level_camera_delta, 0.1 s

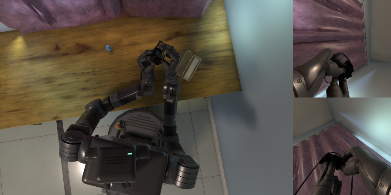R 48 911 295, -67 -43 60, 69 -67 29, 0, tips 16 43 122, 22 57 125, 6 56 124, -10 43 56, -22 42 51. L 26 900 264, 57 -78 25, 70 31 -64, 0, tips 12 -36 126, 24 -47 125, 6 -51 128, -10 -43 56, -22 -42 51. Base. Camera 1313, -1 100 10, 100 1 0

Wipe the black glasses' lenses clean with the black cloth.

R500500500500500500500t501514494i499491497m500493497r500499501l500500500 L501496498501504497500t504482495i498506498m500509495r500500500l500500500 B500500500
